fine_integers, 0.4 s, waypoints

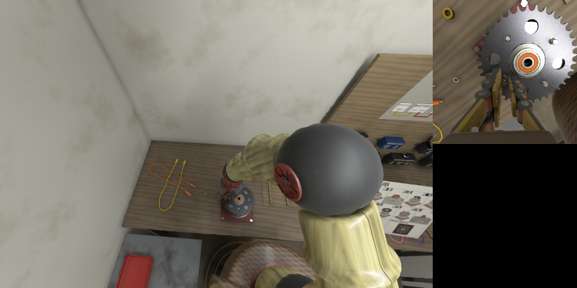R 317 252 133, -1 0 -100, -39 -92 1, 11. Base. Camera 42 219 975, 53 20 -82, 35 -94 0
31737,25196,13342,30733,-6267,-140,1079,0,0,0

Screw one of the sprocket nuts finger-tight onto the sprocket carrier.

31776,25292,13477,26224,-17182,-92,0,54,85,-1
